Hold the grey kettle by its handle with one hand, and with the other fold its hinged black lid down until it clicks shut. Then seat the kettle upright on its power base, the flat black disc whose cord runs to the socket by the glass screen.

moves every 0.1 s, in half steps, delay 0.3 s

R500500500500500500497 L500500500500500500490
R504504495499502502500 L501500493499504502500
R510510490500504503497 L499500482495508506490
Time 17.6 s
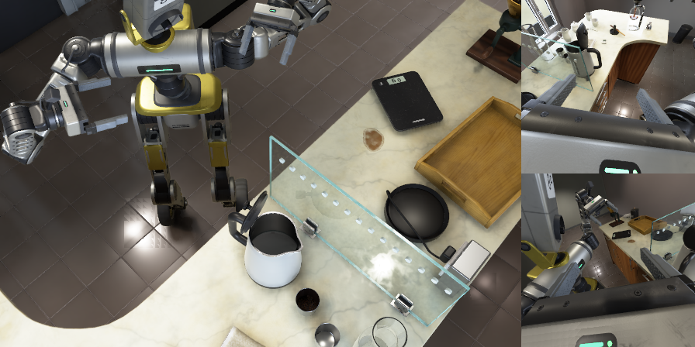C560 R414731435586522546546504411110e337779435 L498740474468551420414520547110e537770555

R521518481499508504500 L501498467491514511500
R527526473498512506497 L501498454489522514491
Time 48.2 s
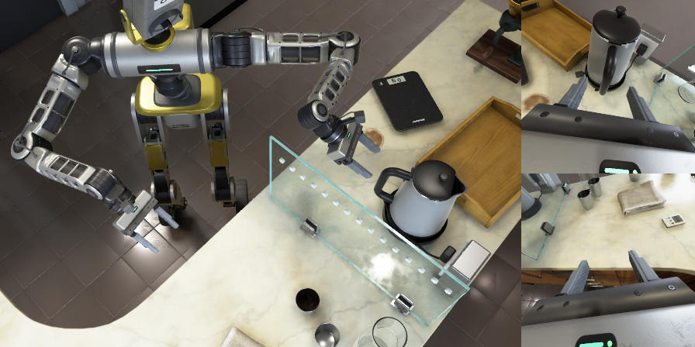C560 R436801376569558457447500415071e339788436 L571782422575560472465501406071e555761503

hold
hold
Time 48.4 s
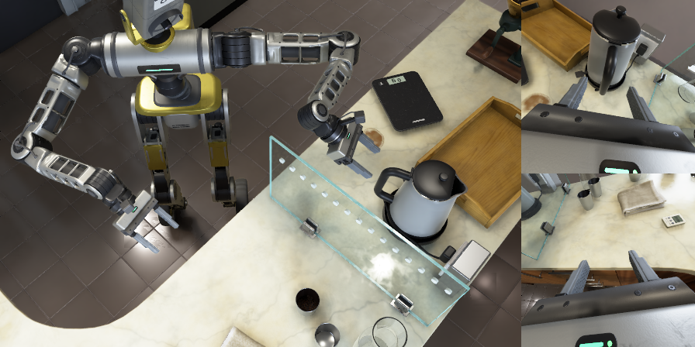C560 R436801376569558457447500415071e339788436 L571782422575560472465501406071e555761503

hold
hold
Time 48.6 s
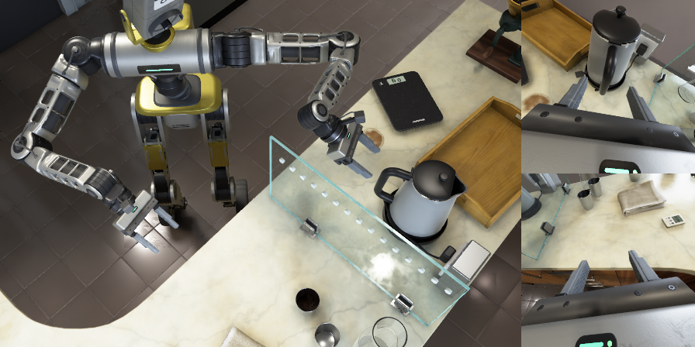C560 R436801376569558457447500415071e339788436 L571782422575560472465501406071e555761503

done
